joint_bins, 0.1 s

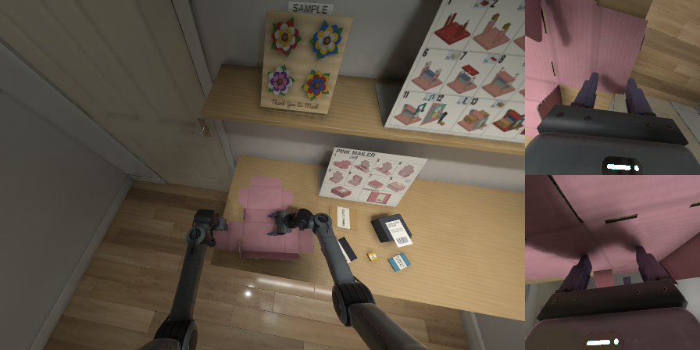R joints 9 2 -3 56 -62 -40 -33, 404 -43 21, 2 65 -76, -100 3 0, 80. L joints -6 -3 2 86 -9 -81 4, 386 210 36, 0 -8 -100, 4 100 -8, 50. Torso joints 732. Base. Head 0 63. Camera 223 0 945, 45 0 -89, 0 -100 0

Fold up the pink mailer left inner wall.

128 128 128 128 128 128 128 217 129 129 128 124 128 131 128 135 128 128 128 128 128 128
